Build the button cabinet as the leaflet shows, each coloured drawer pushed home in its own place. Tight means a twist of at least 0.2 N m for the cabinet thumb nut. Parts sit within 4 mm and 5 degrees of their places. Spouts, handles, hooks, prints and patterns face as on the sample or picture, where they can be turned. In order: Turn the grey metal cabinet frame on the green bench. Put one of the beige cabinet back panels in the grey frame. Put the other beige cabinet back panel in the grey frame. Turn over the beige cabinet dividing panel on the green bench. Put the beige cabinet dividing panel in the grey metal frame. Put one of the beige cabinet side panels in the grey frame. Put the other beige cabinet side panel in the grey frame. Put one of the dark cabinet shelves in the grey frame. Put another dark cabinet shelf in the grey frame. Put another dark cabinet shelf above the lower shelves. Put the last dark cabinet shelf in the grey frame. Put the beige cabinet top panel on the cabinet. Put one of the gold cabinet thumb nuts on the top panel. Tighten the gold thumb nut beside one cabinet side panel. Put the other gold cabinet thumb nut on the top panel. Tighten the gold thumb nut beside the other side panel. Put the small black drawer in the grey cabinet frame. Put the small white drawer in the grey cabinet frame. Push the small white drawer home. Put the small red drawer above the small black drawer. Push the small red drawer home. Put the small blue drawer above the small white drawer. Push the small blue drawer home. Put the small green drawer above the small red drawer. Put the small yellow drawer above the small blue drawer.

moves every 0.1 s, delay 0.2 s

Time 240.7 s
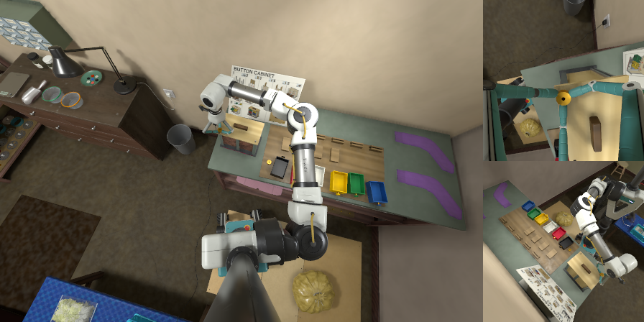C570 R473719371500600500589500545021t500483667i515509667m485508667e555635332

R500500499500581500500
R500500499500581500500
R500500499500581500500
R500500499500581500500
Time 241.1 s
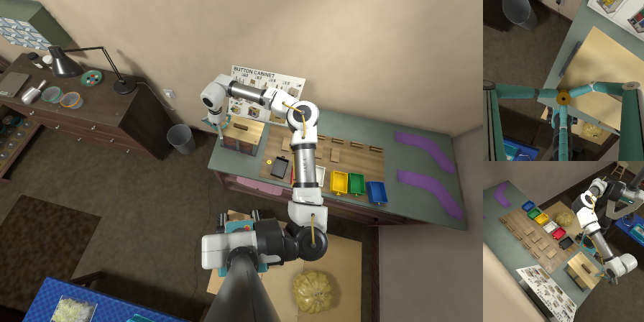C570 R473719371500600500591500459021t500483667i515509667m485508667e554631331

R500500499500580500500e489496499
R500500499500580500500
R500500499500581500500
R500500499500581500500
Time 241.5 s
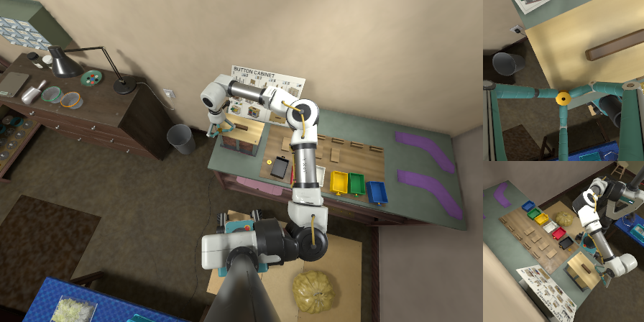C570 R473719371500600500527500404021t500483667i515509667m485508667e553628330

R500500499500581500500
R500500499500581500500
R500500499500581500500e486495498
R500500499500581500500
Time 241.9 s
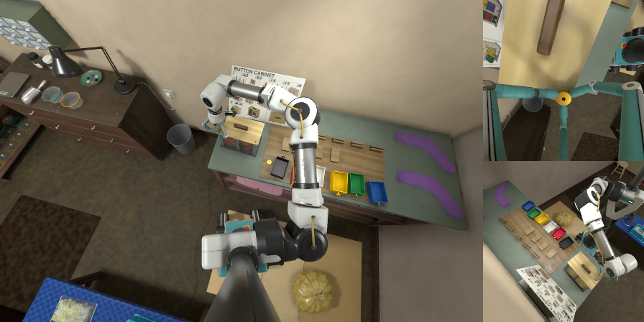C570 R473719371500600500442500418021t500483666i515509667m485509667e552624328

R500500498500578500500
R500500499500568500500
R500500498500554500500
R499500498500534500500
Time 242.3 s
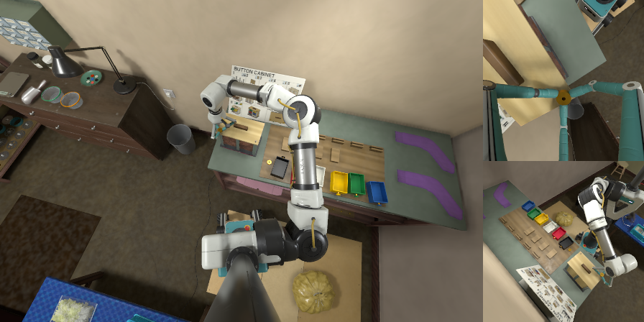C570 R474719371500600500400500491021t500483666i515509667m486509667e550619327

R500500498500518500500t500508496i489493494m512494493
hold
hold
hold
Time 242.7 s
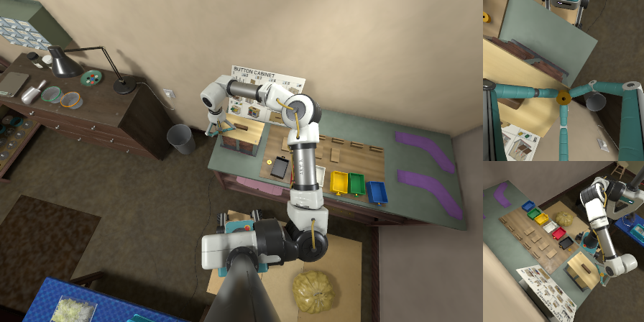C570 R474719371500600500404500529021t500483666i515509667m486509667e548616325

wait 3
R499500498500498500500t500504498i494496497m506497496
R499500498500495500500t500499500i499500500m501500500
R499500498500485500500i501500500m499500500
R499500499500472500500t500499500i501501500m499501500
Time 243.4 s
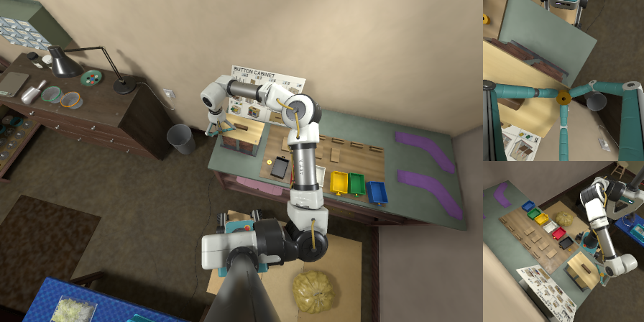C570 R474719371500600500404500529022t500483667i515509667m486509667e548616325

R500500498500454499500t500498500i502501500m498501500
R500501499500438499500t500497500i502501500m498502500
R499500498500428500500t500497500i503501500m497502500
R499501499500422500500e500523508
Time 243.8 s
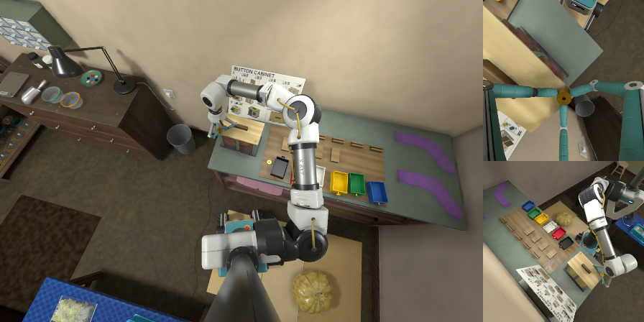C570 R474718371500600500400500496027t500480667i517511667m483510668e549618326

R500501499500420500500
R500500499501420500500t500499500m499500500
R499500498501420500500
R499500498501419500500
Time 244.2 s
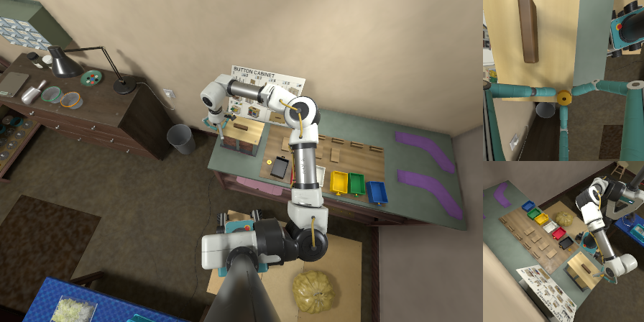C570 R474719371500600500437500423032t500478667i520511667m481512668e551622328

R499501498500419499500
R499501498500419499500
R499501498500419500500e497519505
R500501498500419500500
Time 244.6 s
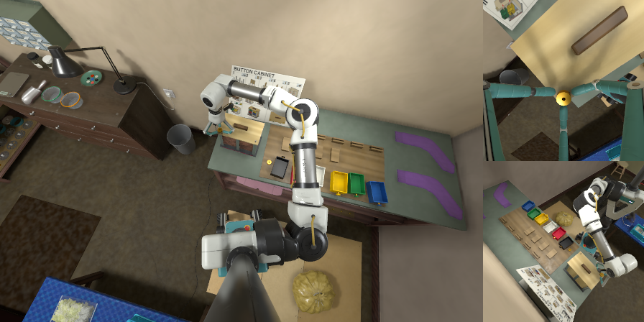C570 R473718371500600500520500402033t500477667i520511667m480512668e553627329

R500500498500419500500
R499500498500419500500
R499500498500419500500
R499500499500419500500e494517504
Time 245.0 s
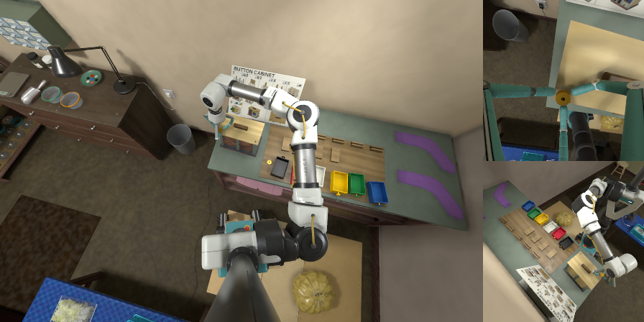C570 R473718371500600500588500453033t500477667i520511667m480512668e554630330

R499500499500420500500
R499501498500420500500
R499501498500419500500
R500501499500419500500
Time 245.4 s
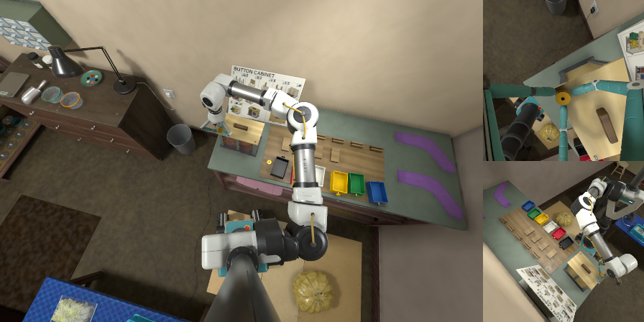C570 R473719371500600500592500539033t500477667i520511667m480512668e554633331

R500501499500419500500e495513502
R500500499501419500500
R499500498500419500500
R499501498500421500500
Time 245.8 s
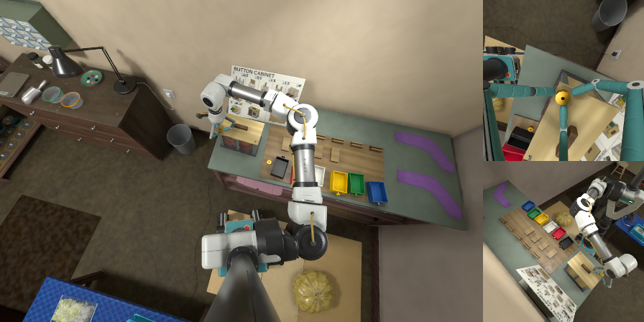C570 R474719371500600500528500596033t500477667i520511667m480512668e555637332

R499501498500432500500
R499500498500446500500
R499500498500466500500
hold
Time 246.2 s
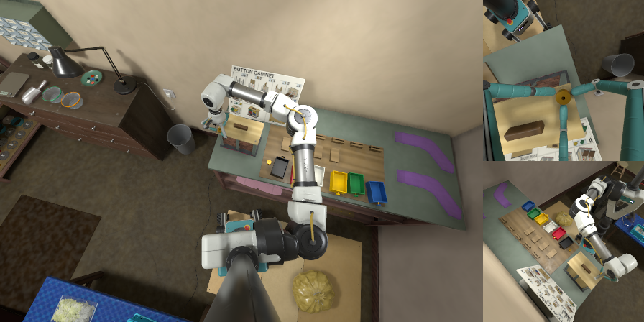C570 R473719372500600500449500586033t500477667i520511667m480512668e555639332

hold
hold
hold
hold
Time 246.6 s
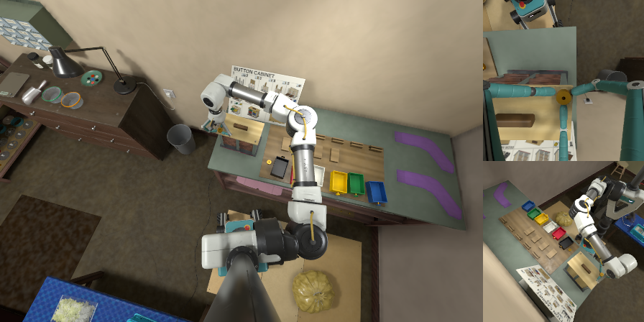C570 R473719372500600500432500573033t500477667i520511667m480512668e556640332

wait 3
Rt500504501i496498500m504497500
R499500498501501500500
R499500498501502500500t500505500i496498500m504497500
R500500498500503500500t500505500i496497500m505498500
R500501498500504499500t500500499i500499500m505498500
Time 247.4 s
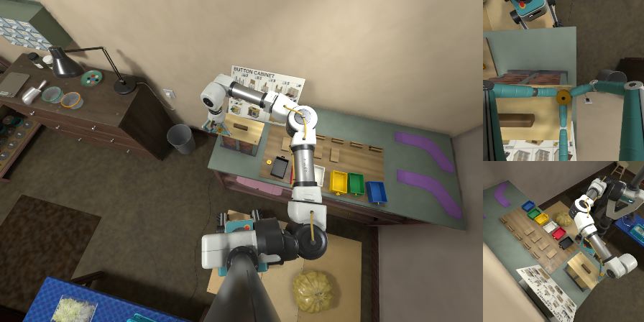C570 R473719372500600500432500573025t500481668i517510667m484509668e555640332

R499501498500505499500t500503497i496498497m504498497
R499501498500514500500t500507495i491495494m507495494
R499501498500526500500t500511495i487493493m510493493
R499500498500545500500t500510495i488494494e492500500
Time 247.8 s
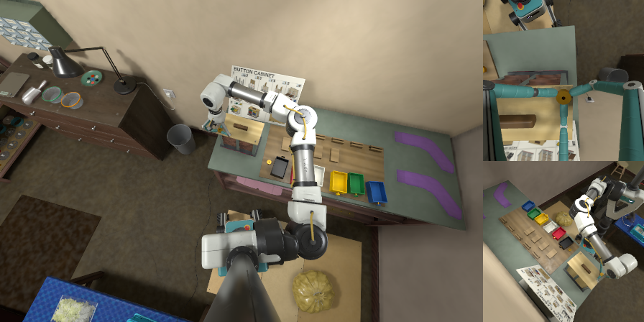C570 R473719372500600500436500576022t500482667i516509667m486509667e555640332

R499500498500562500500
R499500499500573500500
R499500499500578500500
R499500499500579500500
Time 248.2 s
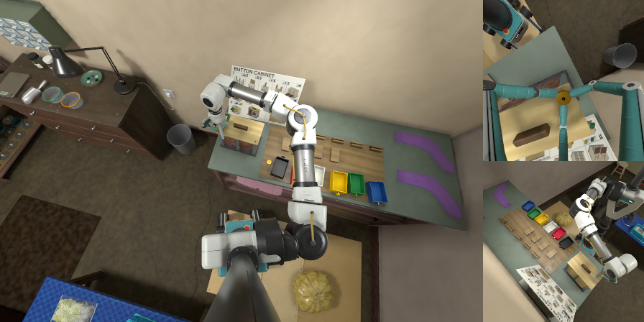C570 R473719371500600500480500598021t500483666i515509667m485508667e555638332

R499500499500580500500
R499500499500581500500e492497499
R499500499500581500500
R499500499500581500500
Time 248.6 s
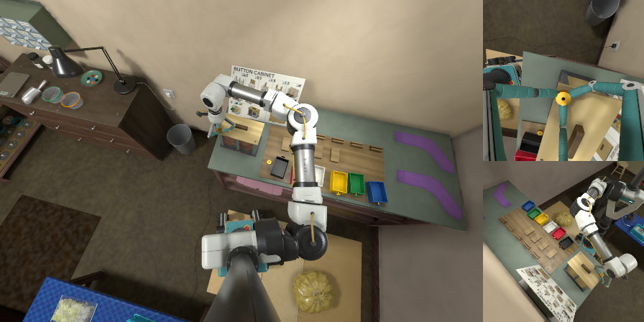C570 R473719371500600500561500579021t500483666i514509666m485508667e555636332

R499500499500581500500
R500500499500581500500
R500500499500581500500
R500500499500581500500t500508496i490493494m512494493e491496499
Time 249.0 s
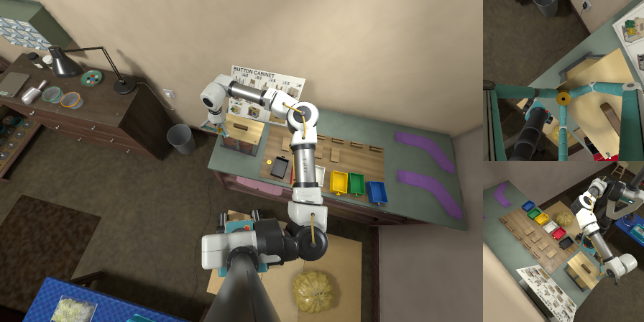C570 R473719371500600500600500502021t500483666i514509666m485508667e554633331

R500500499500581500500
R500500499500581499500
R500500499500580500500
R500500499500580500500
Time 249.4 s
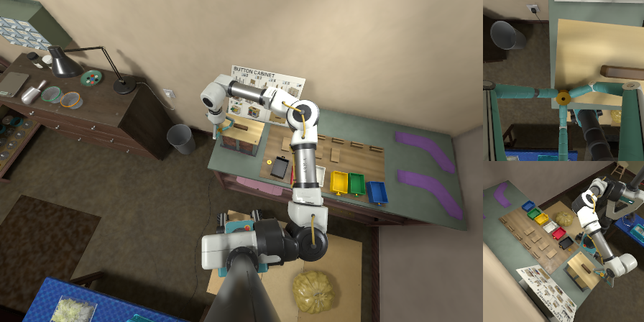C570 R473719371500600500565500424021t500483666i515509666m485508667e554629330

R500500499500581500500
R500500499500581500500
R500500499500581500500
R500500499500581500500e487494498
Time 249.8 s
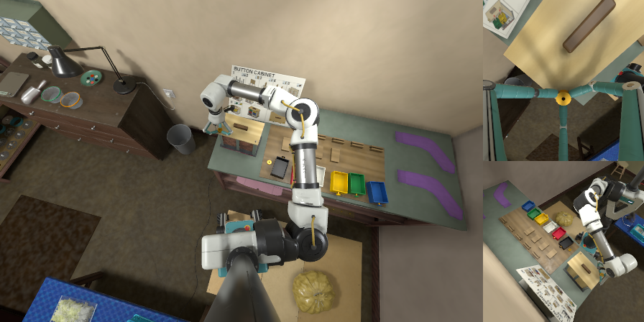C570 R473719371500600500483500401021t500483666i515509667m485508667e553626329

R500500499500581500500
R500500499500581500500
R500500499500579500500
R500500499500568500500
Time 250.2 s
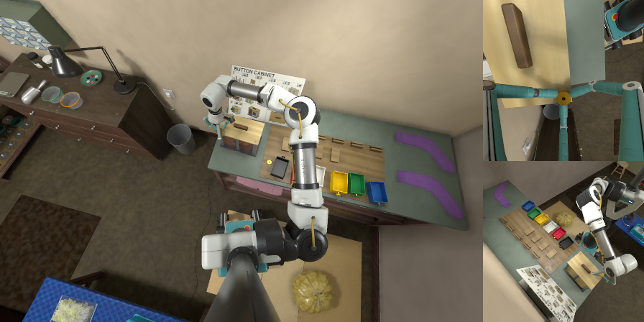C570 R473719371500600500413500451021t500483666i515509667m486508667e551621328

R500500498500554500500
R500500498500534500500
hold
hold
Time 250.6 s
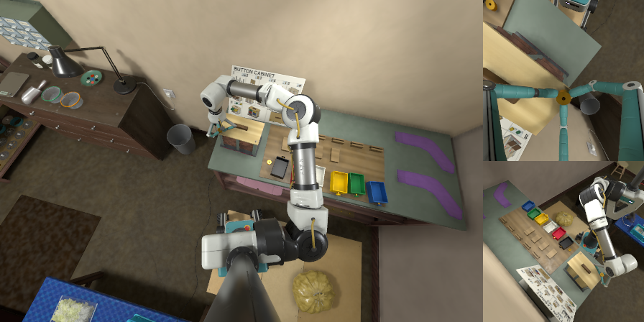C570 R474719371500600500402500520021t500483666i515509667m486508667e549618326

hold
hold
hold
R500500498500498500500t500506498i492495496m509495495
R500500498500495500500t500502499i497498499m503498499
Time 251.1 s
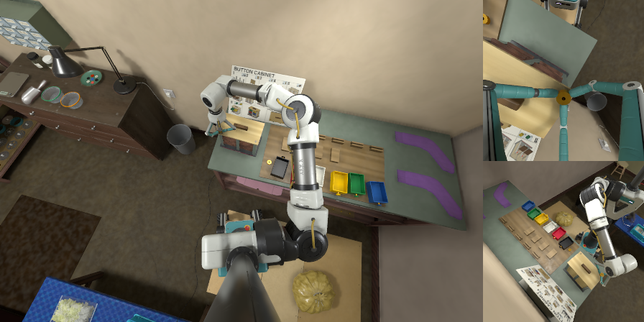C570 R474719371500600500404500530021t500483666i515509667m486508667e548617326

R500500498500485500500t500499500i501500500m499500500
R499500498500473500500t500499500i501500500m499501500
R499500499500454500500t500498500i502500500m499501500
R499500499500438500500t500497500i502501500m499501500
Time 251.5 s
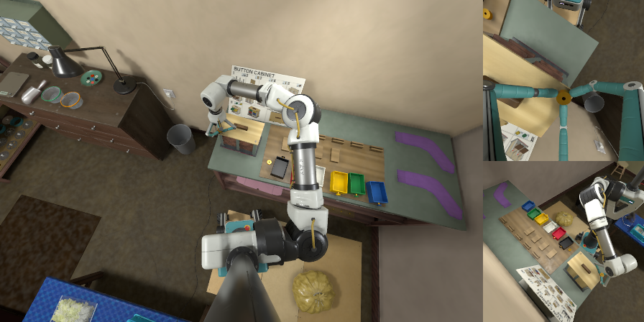C570 R474719371500600500402500521024t500482667i516510667m484509667e549617326

R499500499501427500500t500496499i503501499m498502499
R499501498501423500500t500498499
R500501498501421500500t500499500i501501500m498501500e498520507
R500501498500420499500m498501501
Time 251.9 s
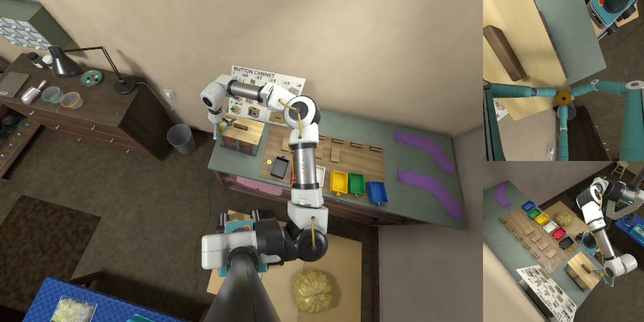C570 R473719371500600500410500456030t500478666i519511667m482511667e550621327

R499500498500419499500t500499501i500500501
R499500498500419500500
R499501498500419500500
R500501499500419500500
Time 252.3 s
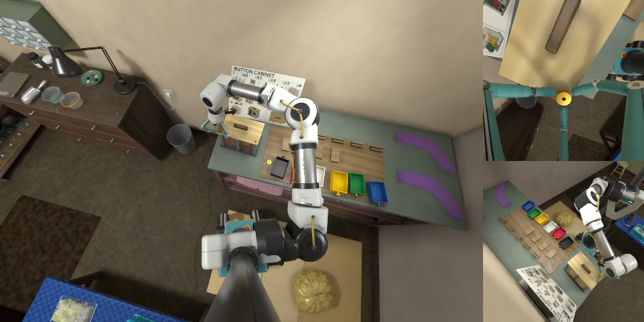C570 R474719371500600500476500403033t500477667i520512667m480512668e552624329

R499500499500419500500
R499500498501419500500e495518505
R499500498501419500500
R499501498500419500500
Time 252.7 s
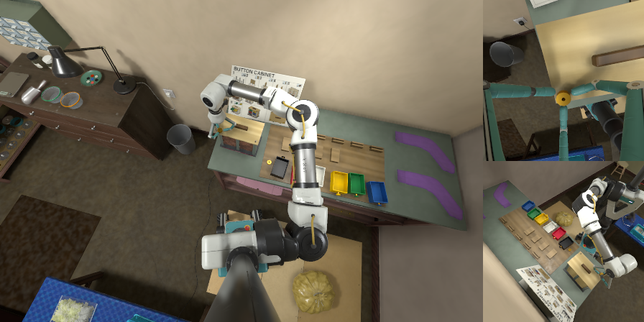C570 R474719371500600500560500420033t500477667i520511667m480512668e553629330

R499501498500419500500
R499501498500420500500
R500501498500420500500e494515504
R500500498500419500500
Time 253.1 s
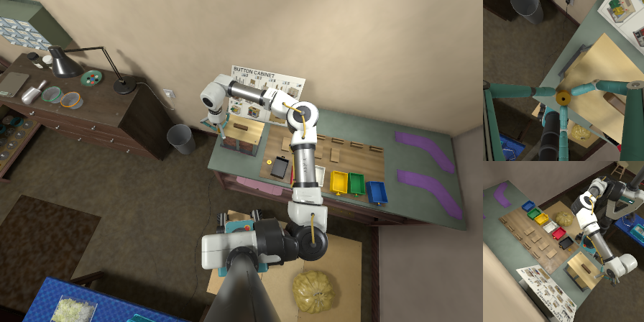C570 R473719371500600500600500496033t500477667i520511667m480512668e554632331

R500500499500419500500
R499500499500419500500
R499501499500419500500
R499500498501419500500
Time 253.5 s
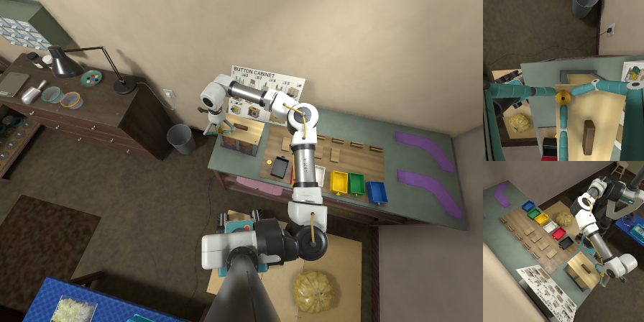C570 R473719371500600500567500575033t500477667i520511667m480512668e555635331

R499500498501419500500e493512503
R499501498500421500500
R499501498500432499500
R499500498500446500500
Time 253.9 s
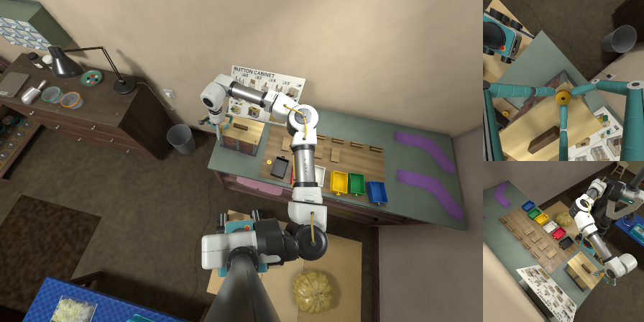C570 R473719371500600500484500599033t500477667i520511667m480512668e555638332

R499500498500466500500
R500500498500482500500
hold
hold
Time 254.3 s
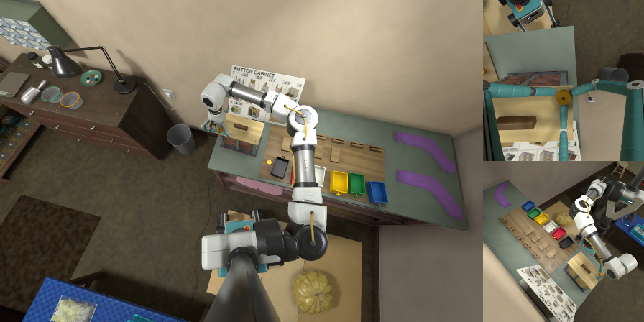C570 R473718371500600500434500575033t500477667i520511667m480512668e556639332

hold
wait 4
R499500499500501500500t500504500i496498500m504497500
R499500499500502500500
R499501498500503500500t500504500i496498500m504497500
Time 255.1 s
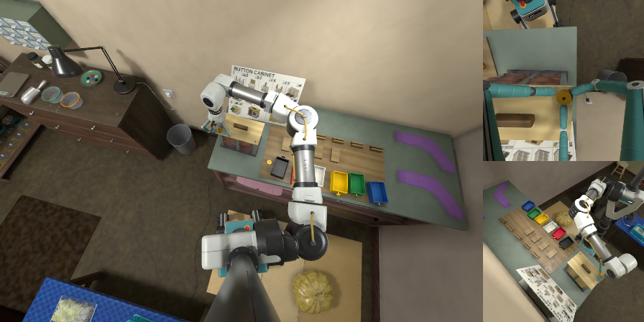C570 R474718371500600500431500573032t500477667i519511667m480512668e556639332

R499501498500503500500t500504500i500499500m504498500
R499501498501503500500t500500501i501500500m505498500
R499501498500505500500t500502499i496498498m504498498
R499501498500514500500t500505496i491495495m506496495
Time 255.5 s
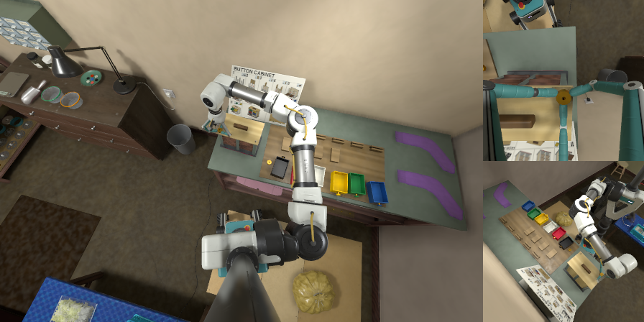C570 R473718371500600500433500575024t500482668i517509668m485509668e556639332

R499501498500527500500t500507496i490495495m507495495
R499500498500545499500i492496496
R499500498500561499500e490500500
R499500498500572500500
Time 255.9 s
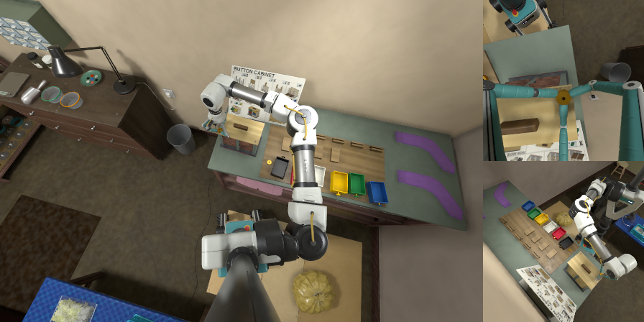C570 R473719371500600500448500586022t500483666i516509667m486508667e556639332

R499500498501578500500
R499500498501580500500i491496496m508495495
R499500499500581500500t500508496i490495496m510494495e491498500
R499500499500581500500t500509495i489494495m511494494
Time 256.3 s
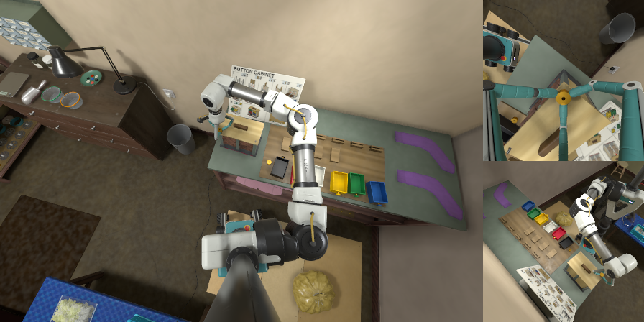C570 R473719371500600500511500599022t500483666i515509667m486508667e555637332

R499500499500581500500
R499500499500581500500
R499500499500581500500
R499500499500580500500
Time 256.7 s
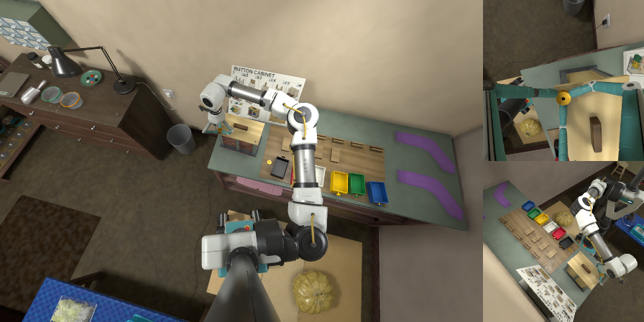C570 R473718371500600500589500545021t500483666i515509667m485508667e554634331

R499500499500580500500e491496499
R499500499500581500500
R500500499501581500500
R500500499500581500500
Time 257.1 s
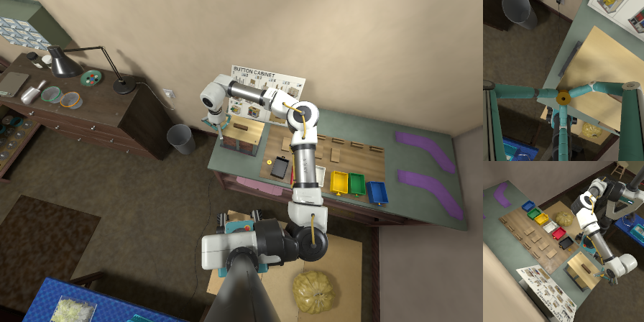C570 R473718371500600500592500460021t500483666i515509667m485508667e554631330

R500500499500581500500
R500500499500581500500
R500500499500581500500
R500500499500581500500e488496499
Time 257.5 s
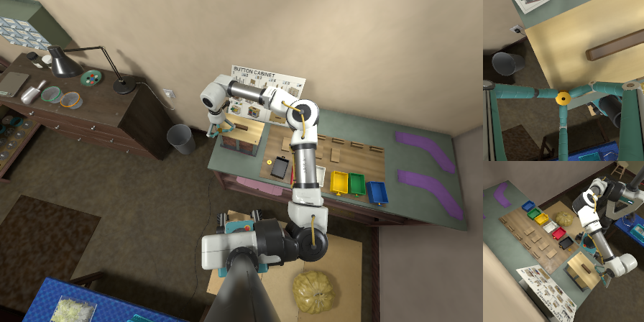C570 R473718371500600500527500404021t500483666i515509667m485508667e553628329

R500500499500581500500
R500500499500581500500
R500500499500581500500
R500500499500580500500
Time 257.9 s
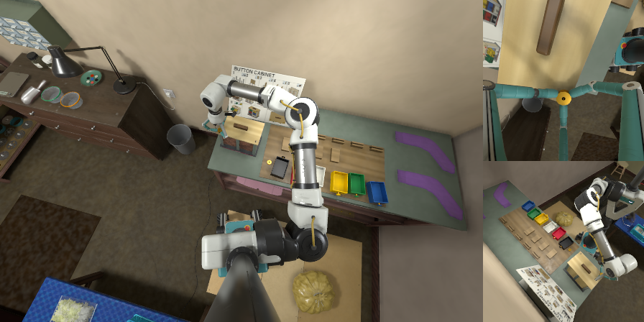C570 R473719371500600500442500418021t500483666i515509667m485508667e552624328

R500500499500578500500
R500500499500568500500e487496498
R500500499500554500500t500507496m512494493
R500500498500535500500
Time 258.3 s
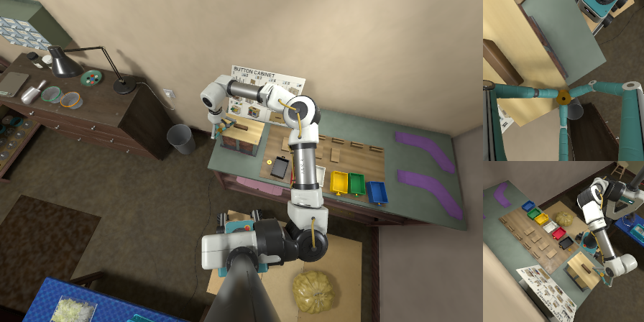C570 R474719371500600500400500491021t500483666i515509667m486508667e550620327

hold
Rt500506497i491495495m510495494
Rt500504498i493496496m508496495
hold
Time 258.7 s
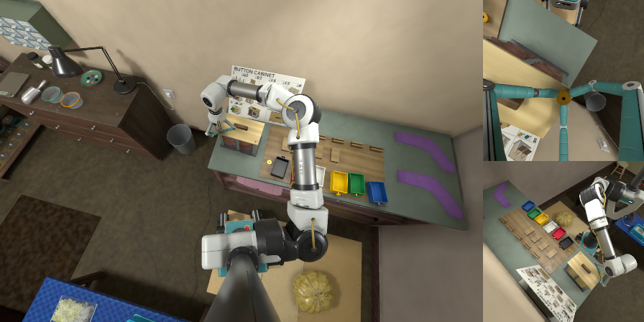C570 R474719371500600500404500529021t500483666i515509667m486508667e548617326

hold
R499500498500498500500t500503499i494497498m506496497
R499500498500494500500t500501499i498499499m502499499
R500500498500485500500t500499500i501500500m499500500
R500500498501473500500i501501500m499501500
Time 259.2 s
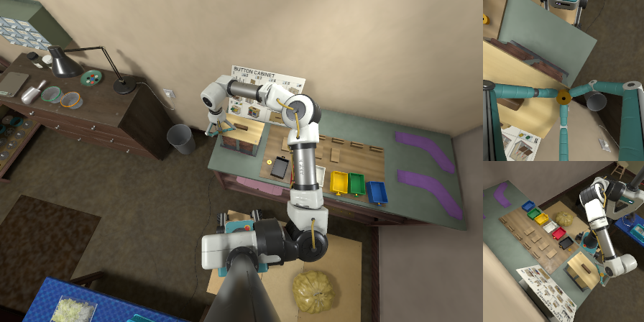C570 R474719371500600500404500529022t500482667i516509667m486508667e548617326

R500500498501455499500t500498500i502501500m499501500
R499501498501439499500t500498500i502501500m498502500
R499501498500428499500t500498500i503501500m498502500
R499501498500423500500i502501500
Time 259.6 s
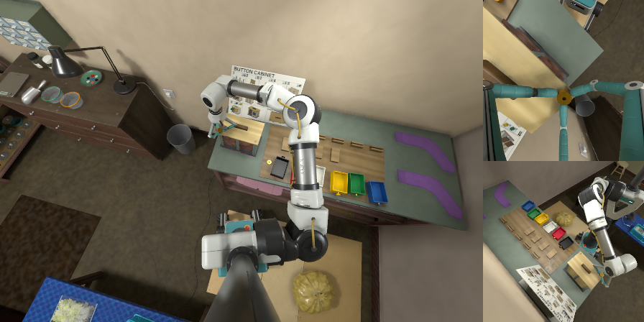C570 R474719371500600500400500496027t500480666i518511667m484510668e549618326

R500500499500421500500t500499500m498501500
R500500499500420500500t500498501
R499500499500420500500
R499501498500420499500m499500500e495520506
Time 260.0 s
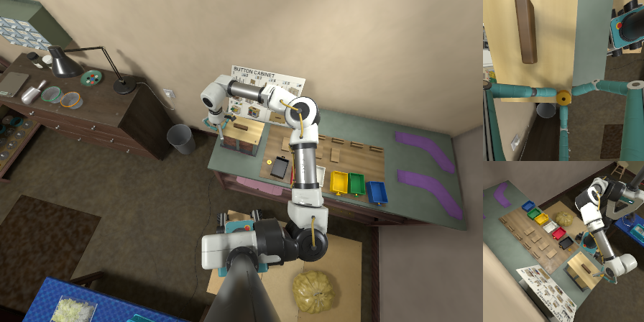C570 R474719371500600500436500423031t500479667i520511667m481511668e551623328

R499501498500420500500
R499501498501420500500
R499501498500420500500
R499500499500420500500
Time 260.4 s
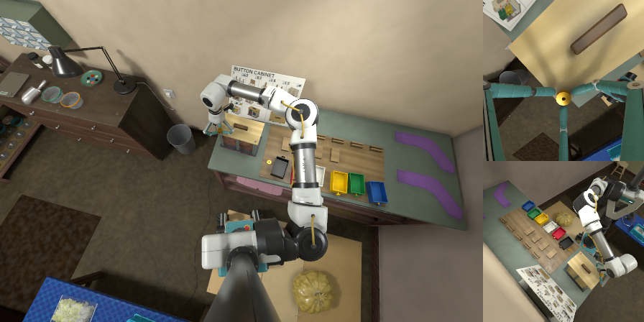C570 R473719371500600500518500402033t500477667i520511667m480512668e553627330

R499500498500420500500
R499500498501420500500e495515503
R500500498501419500500
R500501498500419500500
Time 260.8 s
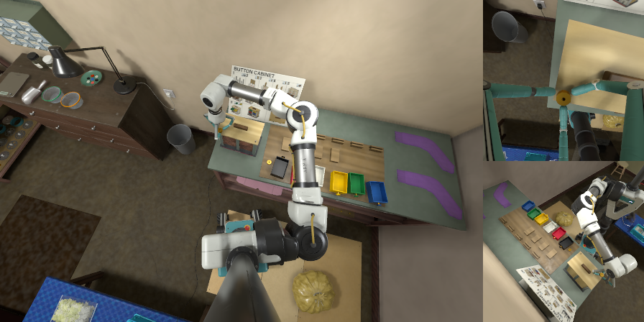C570 R473719371500600500587500451033t500477667i520511667m480512668e554632331

R499501499500420500500
R499501499500420500500
R499500499500420500500
R500500498500422500500e494514503
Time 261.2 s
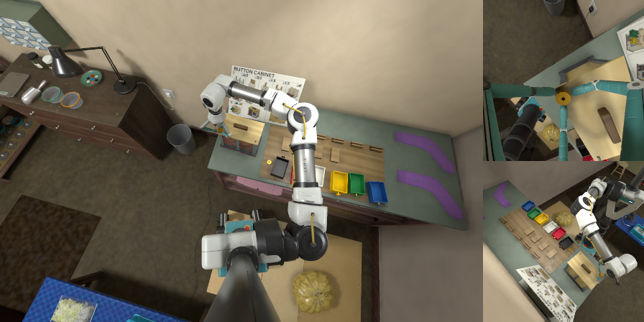C570 R473719371500600500593500536033t500477667i520511667m480512668e555634331

R500500498500432500500
R500500498501447500500
R499501498500466500500
hold
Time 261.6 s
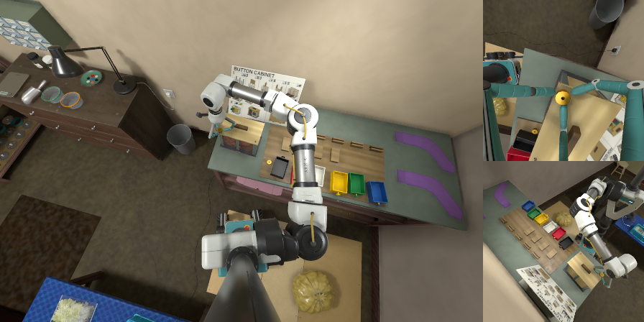C570 R474719371500600500538500592033t500477667i520511667m480512668e555636332

hold
hold
hold
hold
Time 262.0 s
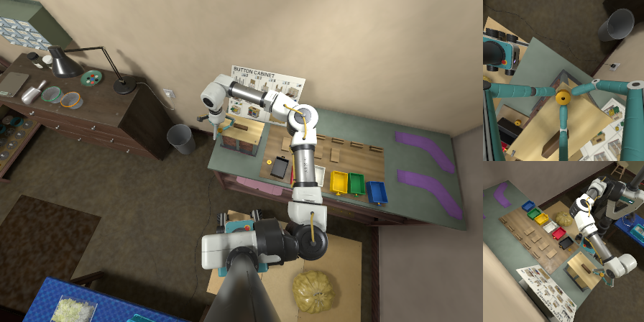C570 R473719371500600500517500598033t500477667i520512667m480512668e555637332

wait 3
Rt500505500i496498500m504497500
R499500498501502500500
Rt500505500i496498500m504497500
R500500499501503500500t500499500i496497500m505498500
R500500499500503500500t500499500i496497500m501500500
